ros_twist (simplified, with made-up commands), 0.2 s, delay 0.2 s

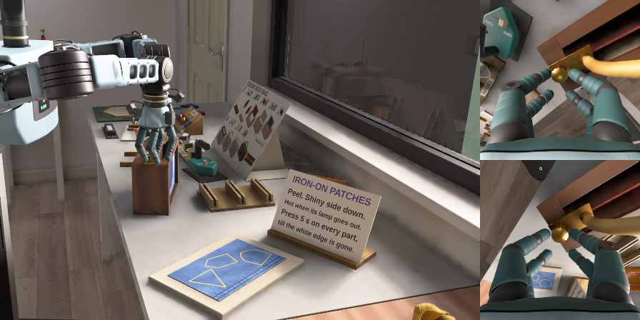R 425 -117 165, 0 0 -100, 51 86 0, 27, tips 19 -21 131, 19 21 131, -19 22 131, -19 -21 131. L 398 117 165, 0 0 -100, -51 -86 0, 24, tips 19 20 130, 19 -20 130, -19 -18 129, -19 17 130. Base. Camera 598 -1445 603, 3 95 -32, 100 -2 3

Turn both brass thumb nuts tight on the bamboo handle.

right_twist: {linear: {x: 0.000, y: 0.000, z: 0.000}, angular: {x: 0.00, y: 0.00, z: 0.00}}
right_gripper: {position: 0.020}
right_thumb: {thumb_x: 0.000, thumb_y: 0.020, thumb_z: 0.000}
right_index: {index_x: 0.000, index_y: -0.022, index_z: 0.000}
right_middle: {middle_x: 0.000, middle_y: -0.019, middle_z: 0.000}
right_ring: {ring_x: 0.000, ring_y: 0.018, ring_z: 0.000}
left_twist: {linear: {x: 0.000, y: 0.000, z: 0.000}, angular: {x: -0.02, y: -0.01, z: -0.02}}
left_gripper: {position: 0.017}
left_thumb: {thumb_x: 0.000, thumb_y: -0.034, thumb_z: -0.003}
left_index: {index_x: 0.000, index_y: 0.047, index_z: -0.014}
left_middle: {middle_x: 0.000, middle_y: 0.045, middle_z: -0.007}
left_ring: {ring_x: 0.000, ring_y: -0.042, ring_z: -0.008}
cmd_vel: {linear: {x: 0.000, y: 0.000}, angular: {z: 0.00}}
